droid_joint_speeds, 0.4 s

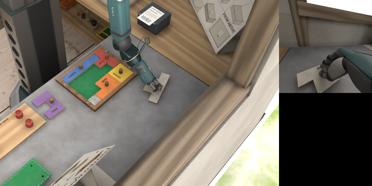R joints -9 83 89 -41 48, 641 124 34, 26 49 -83, 88 -47 0, 9, tips 15 34 124, 24 56 125, 6 61 125. Torso joints 878. Base. Camera 1254 -688 1311, -39 45 -80, 69 72 7

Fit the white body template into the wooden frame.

[0.09, -0.38, 0.65, -0.27, 0.00, 1.00, 0.000, 0.000, 0.000, 0.002, 0.003, 0.000, 0.000, 0.000, 0.000, 0.000, 0.000, 0.000, 0.000]
